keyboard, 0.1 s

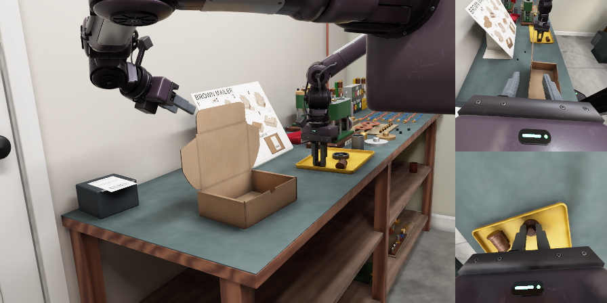R 278 374 1307, 0 100 0, -69 0 72, 17. L -112 123 939, 55 50 67, 77 0 -64, 46. Base. Camera 397, -1 24 97, 100 6 0

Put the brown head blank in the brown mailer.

R> r11 x17
